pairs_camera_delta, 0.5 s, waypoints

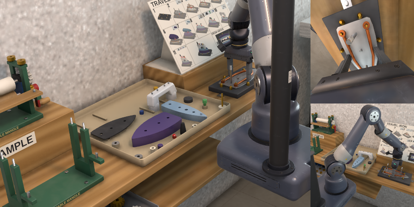R 331 -111 2027, 8 90 43, -73 -24 64, 73. Base. Camera 850, -8 -90 -44

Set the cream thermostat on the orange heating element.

position x=+3 y=-24 z=-29 rotation rx=+0.2 ry=+2.7 rz=+1.3 grip=-49 | base forward=+0 left=+0 turn_left=+0.0
